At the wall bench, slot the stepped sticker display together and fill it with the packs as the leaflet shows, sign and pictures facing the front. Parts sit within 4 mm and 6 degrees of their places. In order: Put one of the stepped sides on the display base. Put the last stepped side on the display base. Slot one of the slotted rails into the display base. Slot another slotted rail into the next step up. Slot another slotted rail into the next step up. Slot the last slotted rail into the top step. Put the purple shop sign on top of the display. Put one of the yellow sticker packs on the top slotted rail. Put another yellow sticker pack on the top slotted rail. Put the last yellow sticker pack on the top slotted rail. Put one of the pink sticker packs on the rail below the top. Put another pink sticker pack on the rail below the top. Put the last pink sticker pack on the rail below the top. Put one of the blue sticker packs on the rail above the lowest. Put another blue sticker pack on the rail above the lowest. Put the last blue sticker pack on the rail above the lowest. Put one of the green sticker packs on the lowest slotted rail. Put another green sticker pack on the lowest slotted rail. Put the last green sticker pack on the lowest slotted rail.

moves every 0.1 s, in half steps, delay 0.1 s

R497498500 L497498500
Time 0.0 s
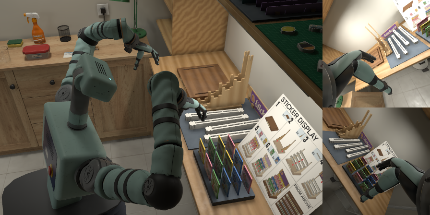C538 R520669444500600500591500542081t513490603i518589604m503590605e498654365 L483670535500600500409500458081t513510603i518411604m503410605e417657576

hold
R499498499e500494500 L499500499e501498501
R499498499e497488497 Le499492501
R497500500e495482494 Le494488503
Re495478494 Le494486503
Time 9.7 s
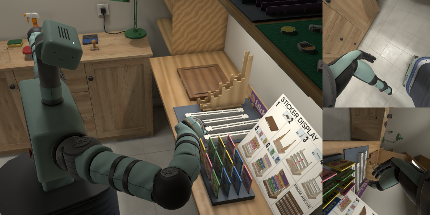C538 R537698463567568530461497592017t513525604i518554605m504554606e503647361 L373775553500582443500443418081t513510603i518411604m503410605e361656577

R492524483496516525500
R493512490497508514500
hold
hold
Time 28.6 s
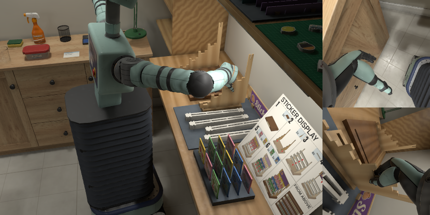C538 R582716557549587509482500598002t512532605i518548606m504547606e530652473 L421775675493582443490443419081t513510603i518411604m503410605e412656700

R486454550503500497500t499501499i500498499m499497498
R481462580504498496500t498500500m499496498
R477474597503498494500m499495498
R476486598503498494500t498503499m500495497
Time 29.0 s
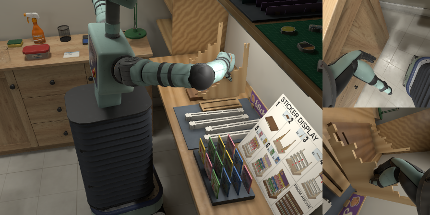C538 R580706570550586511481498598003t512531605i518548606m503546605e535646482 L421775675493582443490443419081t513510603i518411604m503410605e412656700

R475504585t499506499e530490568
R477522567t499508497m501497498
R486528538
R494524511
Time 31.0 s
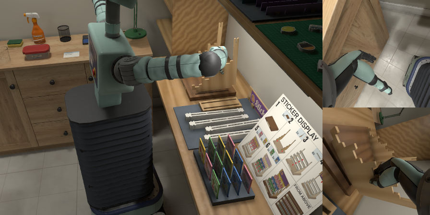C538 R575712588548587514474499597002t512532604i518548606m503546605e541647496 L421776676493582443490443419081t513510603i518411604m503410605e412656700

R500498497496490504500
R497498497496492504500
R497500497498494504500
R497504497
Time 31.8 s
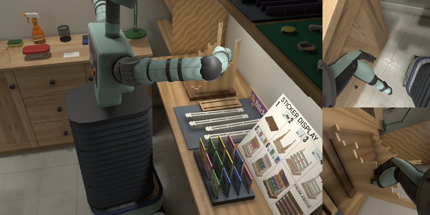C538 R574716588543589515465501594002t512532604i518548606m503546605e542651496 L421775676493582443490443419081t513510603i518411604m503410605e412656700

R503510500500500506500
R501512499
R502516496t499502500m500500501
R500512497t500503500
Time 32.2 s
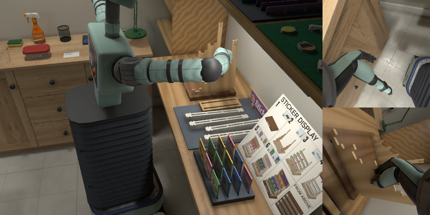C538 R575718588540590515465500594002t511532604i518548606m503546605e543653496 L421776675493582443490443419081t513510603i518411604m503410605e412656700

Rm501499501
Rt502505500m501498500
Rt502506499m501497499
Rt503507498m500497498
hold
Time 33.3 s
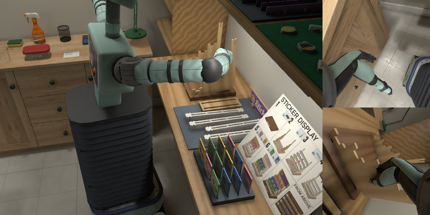C538 R575717588540590514465500594003t513532605i518549606m504546606e543653496 L421775676493582443490443419081t513510603i518411604m503410605e412656700

R499482499500500500500e500490506
hold
hold
hold
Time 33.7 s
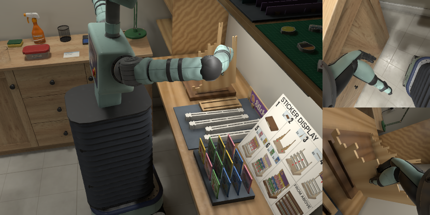C538 R575714588540590514465501594003t513532605i518549606m504546606e542651496 L421776676493582443490443419081t513510603i518411604m503410605e412656700

hold
hold
hold
hold
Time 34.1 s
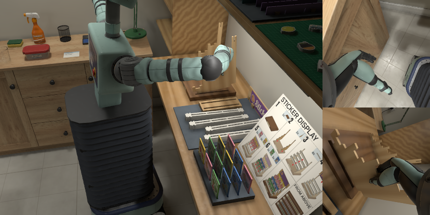C538 R575714588540590514465501594003t513532605i518549606m504546606e542651496 L421775676493582443490443419081t513510603i518411604m503410605e412656700

hold
hold
R499498496500500503500
R499500496498498507500
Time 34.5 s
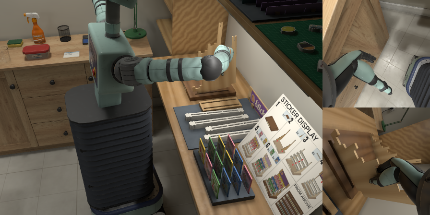C538 R575714588540591514465501594003t513532605i518549606m504546606e542651496 L421775676493582443490443419081t513510603i518411604m503410605e412656700

R500502497498498507500
R503502497500498508500
R500504497500498508500
R500504497498498507500
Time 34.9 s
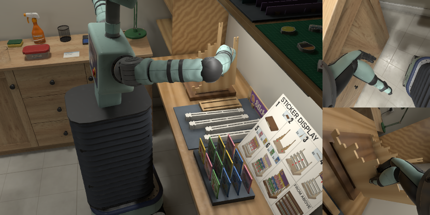C538 R575716588534593514464499593003t513532605i518549606m504546606e543654497 L421776676493582443490443419081t513510603i518411604m503410605e412656700

R497506497
R497508497
R497510497500500503500
R500508497
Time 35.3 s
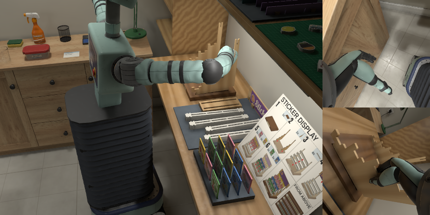C538 R575718588531594513463499593003t513532605i518549606m504546606e544656498 L421775676493582443490443419081t513510603i518411604m503410605e412656700

R501508499500500503500
R501510499500500506500
R500512497
R499512499
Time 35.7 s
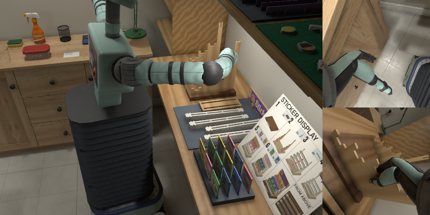C538 R576720588528595513463498593003t513532605i518549606m504546606e544658498 L421775676493582443490443419081t513510603i518411604m503410605e412656700

R499506499
hold
hold
hold
hold
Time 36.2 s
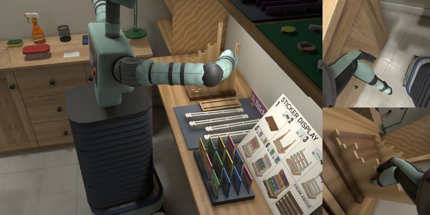C538 R576723588528595513463498593003t513532605i518549606m504546606e544660499 L421776676493582443490443419081t513510603i518411604m503410605e412656700

Rt500501500i500499500m500499500
Rt499500500i500499500m500499500
Rt500499500i500501500m500501500
Rt500499500i500502500m500502500
Rt500498500i500503500m500503500
Rt500497500i500503500m500503500
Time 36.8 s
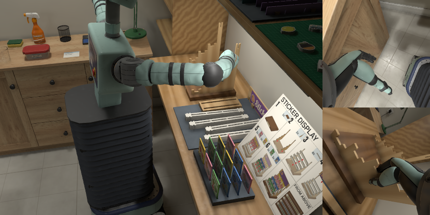C538 R576722588528595513463498593006t513531605i518550606m504548606e544660499 L421776676493582443490443419081t513510603i518411604m503410605e412656700

R497498497t500492499i500507499m500508499
Rt500489499i500509499m500511499
Ri499507499
Rt500495500
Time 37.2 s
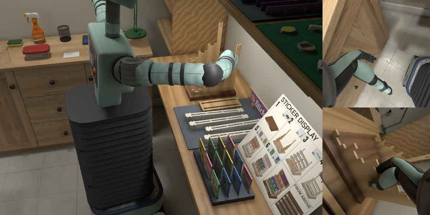C538 R576723588528595513463498593023t513522605i518558605m504557605e544660499 L421776676493582443490443419081t513510603i518411604m503410605e412656700

Rm500501500
hold
hold
Ri500499500
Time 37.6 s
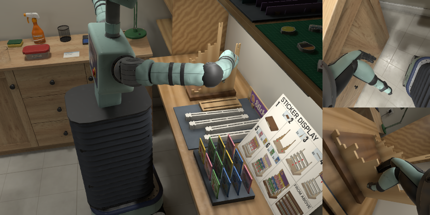C538 R576723588528595513463498593028t512519605i517560605m504560605e544660499 L421776676493582443490443419081t513510603i518411604m503410605e412656700

R497492497
R493480495
R489468494
R488458492e493468493
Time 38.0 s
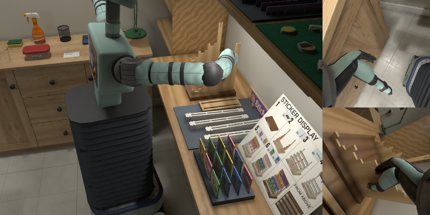C538 R575720588528595513463498593028t512519605i517559605m504559605e544659498 L421776676493582443490443419081t513510603i518411604m503410605e412656700

R485450489e492464491
R481444485500502503500
R479452471498504507500
R477470451497506508500
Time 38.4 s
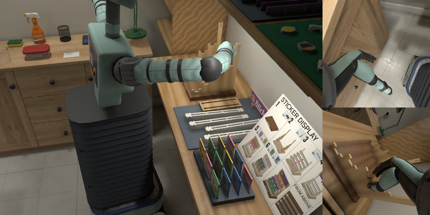C538 R571709584526596512465498594028t512519605i517559605m504559605e541650493 L421776676493582443490443419081t513510603i518411604m503410605e412656700

R478498431495510513500
R480524416495512518500
R483542407493514520500
R484548406493514520500e471516445
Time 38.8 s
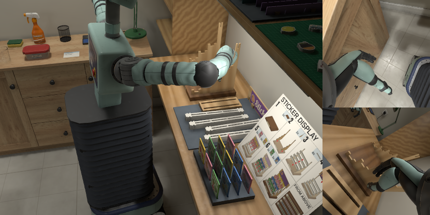C538 R566713567516598506474498596028t512519605i517559605m504559605e535651480 L421775675493582443490443419081t513510603i518411604m503410605e412656700

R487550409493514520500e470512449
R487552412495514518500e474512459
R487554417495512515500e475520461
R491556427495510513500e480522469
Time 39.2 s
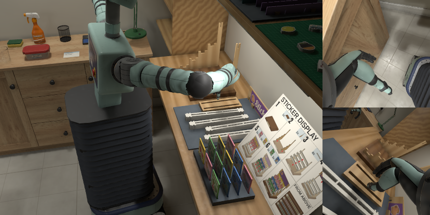C538 R564723550505600502483499599028t512519605i517559605m504559605e530653472 L421775675493582443490443419081t513510603i518411604m503410605e412656700

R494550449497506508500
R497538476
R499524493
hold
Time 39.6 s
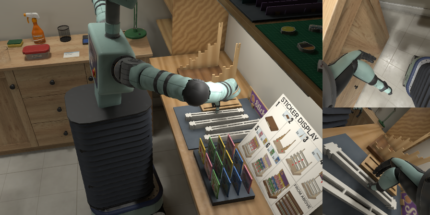C538 R563734540500600500487500599028t512519605i517559605m504559605e528658467 L421775675493582443490443419081t513510603i518411604m503410605e412656700

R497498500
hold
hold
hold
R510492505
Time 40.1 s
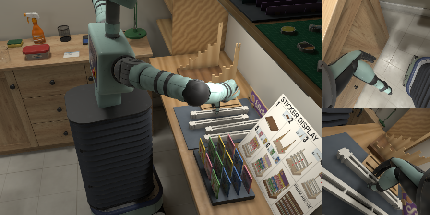C538 R563734541500600500487500599028t512519605i517559605m504559605e528658467 L421775675493582443490443419081t513510603i518411604m503410605e412656700

R521490511
R525496515
R521502514
R511502509
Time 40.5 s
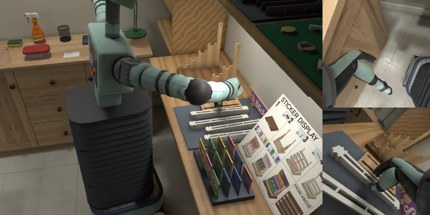C538 R566734543499600500487500599028t512519605i517559605m504559605e530659470 L421775675493582443490443419081t513510603i518411604m503410605e412656700

hold
R499498499
hold
hold
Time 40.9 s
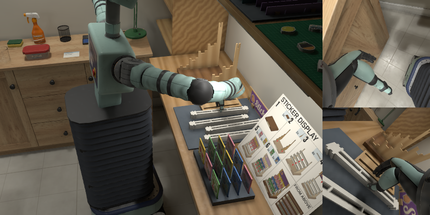C538 R568734544500600500487500599028t512519605i517559605m504559605e531659471 L421775675493582443490443419081t513510603i518411604m503410605e412656700

hold
R504506499501500499500
R507516499
R503520497
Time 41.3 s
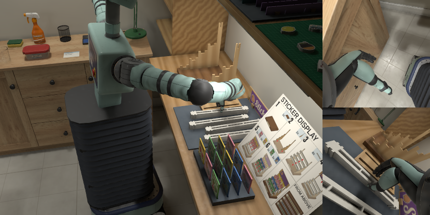C538 R569736544500600501487499599028t512519605i517559605m504559605e531660471 L421775675493582443490443419081t513510603i518411604m503410605e412656700

R502516496
R500510492
R499506490
R499504487
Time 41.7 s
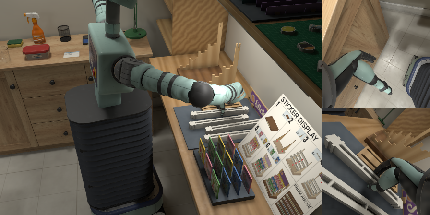C538 R570740543500600501487499599028t512519605i517559605m504560605e532663472 L421775675493582443490443419081t513510603i518411604m503410605e412656700

R499504487
R501504489
R500506492
hold
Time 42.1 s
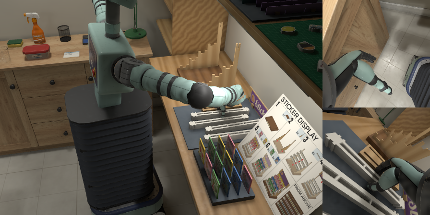C538 R570741541500600501487499599028t512519605i517559605m504560605e531664471 L421775675493582443490443419081t513510603i518411604m503410605e412656700

hold
hold
Rt501507500i501497501m499496501
hold
Ri500497501
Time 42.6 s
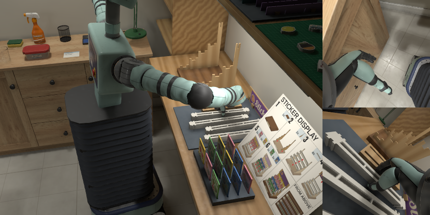C538 R570741541500600501487499599024t513522605i518558606m503558606e531664471 L421775675493582443490443419081t513510603i518411604m503410605e412656700

Ri500495500m500495500
Rt500504499i499493498m501495499
Rt500506499i499493498
hold
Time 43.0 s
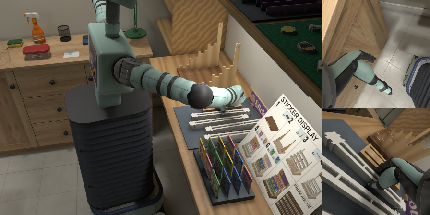C538 R570741541500600501487499599019t513523605i518554606m503555606e531664471 L421775675493582443490443419081t513510603i518411604m503410605e412656700

Rt500508498m500497499
Rt500509498
Rt500510498
R499498499
hold
R499496499
R499484499
R496468501e499478501
R491444514500508500500
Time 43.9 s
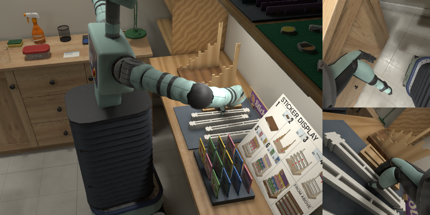C538 R570739541500600501486499599018t513524605i517555606m503555606e531662471 L421775675493582443490443419081t513510603i518411604m503410605e412656700

R483426529501518501500
R474422543501528501500
R469424552500534500500
R468428557500536500500
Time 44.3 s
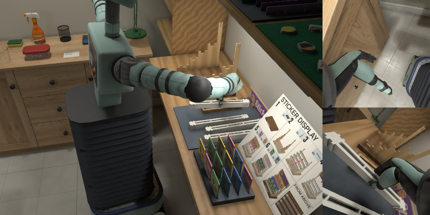C538 R567727546500600501499499600018t513524605i517555606m503555606e529654470 L421775675493582443490443419081t513510603i518411604m503410605e412656700

R468430557501536501500
R468432559501536501500e499436531
R468432559501536501500
R466434561500538503500
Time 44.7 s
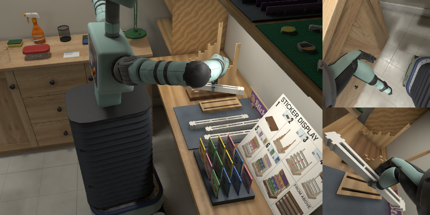C538 R559710561501600501530499595018t513524605i517555606m503555606e528637476 L421776675493582443490443419081t513510603i518411604m503410605e412656700

R467436562500538503500
R467440565501536501500
R466444566500536500500
R467450571500538500500
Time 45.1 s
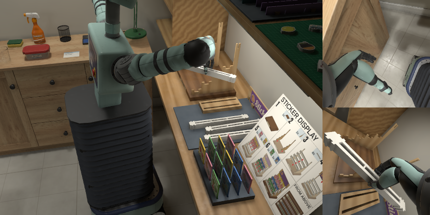C538 R553698574500600501552500585018t513524605i517555606m503555606e528627485 L421775675493582443490443419081t513510603i518411604m503410605e412656700

R467456574501538501500
R467470579501538501500e488446608
R469486582500536500500e482452620
R472512579501536499500
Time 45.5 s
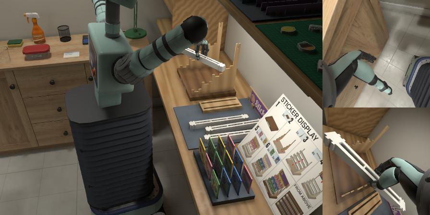C538 R545689593499600500576500565018t513524605i517555606m503555606e525612513 L421775675493582443490443419081t513510603i518411604m503410605e412656700

R474536572501536499500
R480556559501536501500
R485572546501538501500
R489584532501536499500
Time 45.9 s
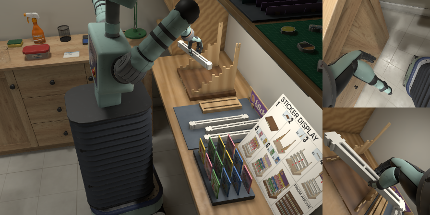C538 R541699608499600500591501541018t513524605i517555606m503555606e522613539 L421776676493582443490443419081t513510603i518411604m503410605e412656700

R492590521501534499500
R494590511501526501500
R496586504501516501500
R497564500
